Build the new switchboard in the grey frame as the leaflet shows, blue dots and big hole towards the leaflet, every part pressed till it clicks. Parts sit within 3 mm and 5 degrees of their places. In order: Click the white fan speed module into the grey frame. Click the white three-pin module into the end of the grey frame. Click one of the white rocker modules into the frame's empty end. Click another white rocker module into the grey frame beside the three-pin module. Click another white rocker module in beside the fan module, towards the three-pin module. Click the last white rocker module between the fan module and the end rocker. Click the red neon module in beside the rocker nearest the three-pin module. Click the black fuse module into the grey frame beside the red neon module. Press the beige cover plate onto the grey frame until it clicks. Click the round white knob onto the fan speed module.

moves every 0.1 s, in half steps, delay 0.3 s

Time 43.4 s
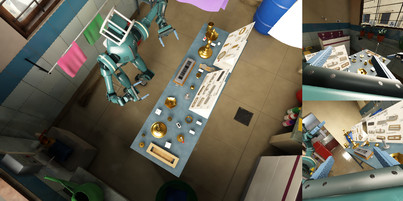C572 R467842386584507553547538420110e383896388 L520799461536506407408520466110e504818584

hold
R500496500 L500496500
R500486500e500486500 L500486500e500486500
R500474500e499474502 L500474500e500474500
R500464500e500464500 L500464500e500464500
R500456500e501458496 L500454500e497454501
R500450500e502454494 L500450500e496450501
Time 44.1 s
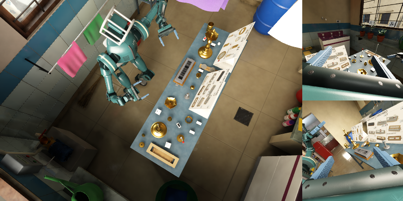C572 R467839386584507553547538420110e383894388 L520796461536506407408520466110e504817584

R500456500e501458498 L500456500e498456499
R500460500e500460500 L500460500e500462500
R500462500e500462500 L500462500e500462500
R500460500e500460500 L500460500e500460500
